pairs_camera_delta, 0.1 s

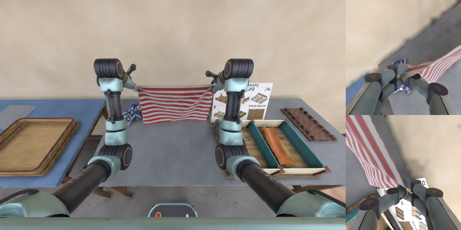R 223 -157 631, 0 0 100, 34 -94 0, 0, tips 0 -4 145, 12 3 148, -12 3 146. L -219 -157 632, 0 0 100, 77 63 0, 0, tips 0 5 145, 12 0 146, -12 0 146. Base. Head 0 48. Camera 727, 0 -67 -74

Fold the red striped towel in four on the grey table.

R: position x=+0 y=+0 z=+0 thumb thumb_x=+0 thumb_y=+28 thumb_z=-19 index index_x=+0 index_y=-27 index_z=-16 middle middle_x=+0 middle_y=-23 middle_z=-14 | L: position x=+0 y=+0 z=+0 grip=+1 thumb thumb_x=+0 thumb_y=-29 thumb_z=-20 index index_x=+0 index_y=+22 index_z=-13 middle middle_x=+0 middle_y=+23 middle_z=-14 | base forward=+0 left=+0 turn_left=+0.0
